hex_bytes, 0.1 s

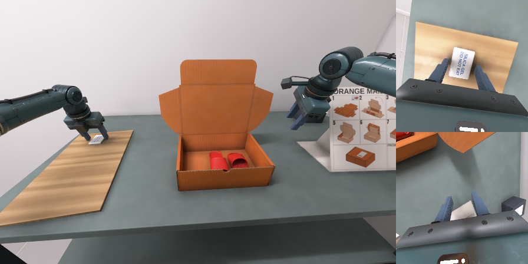R 333 222 468, -1 91 41, 11 -41 91, 45. L -431 330 534, -5 95 31, 99 1 13, 62. Base. Head 1 30. Camera 361, 0 50 87, 100 0 0

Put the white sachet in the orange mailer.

8008008008008008009807FC8068088008008006FB800800800800800
